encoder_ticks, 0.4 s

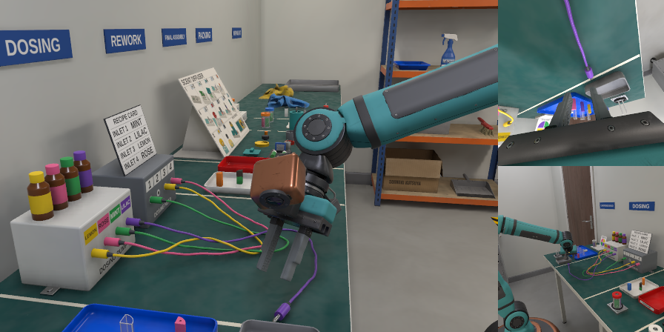R joints 31 -17 131 41 55 -84, 508 -133 68, 52 31 -80, -53 85 -2, 34. Camera 758 396 422, -35 -89 -31, -93 37 -1
2405,1849,3535,2513,2672,1089,34

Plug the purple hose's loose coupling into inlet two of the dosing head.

2408,1843,3555,2520,2709,1028,34
